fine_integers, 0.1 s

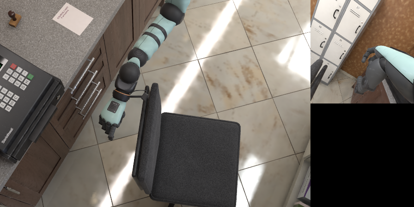R 650 242 1013, 39 23 -89, 84 32 45, 27, tips 15 17 108, 24 75 110, 5 44 74, -11 40 66, -27 38 60. Base. Camera 838 599 2450, -25 -22 -94, -74 67 4
64959,24157,101314,16084,23848,6213,2742,1545,1710,10806,2352,7550,10956,500,4353,7416,-1129,3997,6615,-2713,3802,5950,0,0,0

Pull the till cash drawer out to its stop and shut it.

68108,20249,100489,15624,22342,6155,2750,1538,1708,10798,2349,7553,10951,500,4353,7406,-1132,3998,6606,-2696,3824,5966,-19,-2,2
